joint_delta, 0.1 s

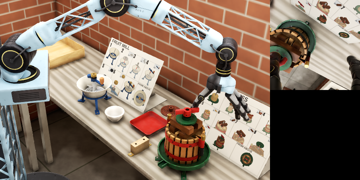R joints 15 56 -12 61 9 66 4, 862 -309 285, -4 -2 -100, 87 -50 -2, 152, tips 0 -96 175, 30 124 157, 0 90 178, -30 124 157. Torso joints 594. Base. Camera 278 -1556 1218, 16 83 -53, 98 -18 0

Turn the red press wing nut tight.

R525514502474501508480500t500503502i500500500m500500500r500499501 B500500500
